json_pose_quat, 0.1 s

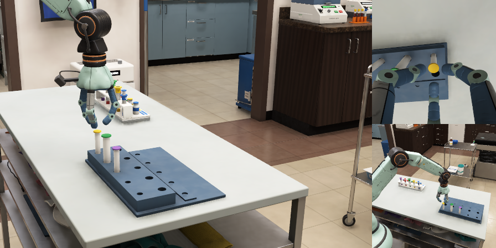R 423 -376 127, 0 0 -100, 58 82 0, 30, tips 0 -23 146, 20 11 147, -20 11 146. Base. Camera 10 -1622 540, 46 84 -31, 88 -47 2
{"arm": {"position": [0.423, -0.376, 0.127], "rotation": [0.003, 0.304, 0.953, 0.000], "gripper": 0.030, "thumb": [0.000, -0.023, 0.146], "index": [0.020, 0.011, 0.147], "middle": [-0.020, 0.011, 0.146]}, "base": [0.000, 0.000, 0.000]}

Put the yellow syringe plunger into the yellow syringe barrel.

{"arm": {"position": [0.423, -0.376, 0.119], "rotation": [0.003, 0.304, 0.953, -0.001], "index": [0.020, 0.011, 0.146]}}
